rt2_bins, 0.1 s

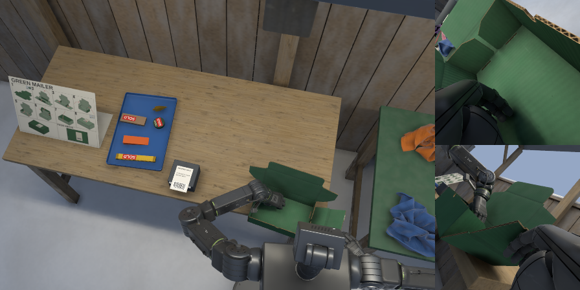R 281 -210 852, 51 43 -74, 57 48 67, 53, tips 13 6 105, 18 72 106, 3 72 105, -10 72 102, -23 74 91. L 436 68 818, 14 8 -99, 14 99 10, 39, tips 12 -14 105, 17 -65 105, 4 -65 105, -11 -66 102, -23 -67 92. Base. Camera -121 225 2594, 43 6 -90, 8 -100 -2

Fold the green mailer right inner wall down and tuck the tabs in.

0 132 135 138 122 133 147 88 128 128 128 128 128 128 128 128 128 128 128 128 128 128 128 128 128 128 128 128 128 128 128 128 128 128 128 128 128 128 128 128 128 128 128 128 128 128 128 128
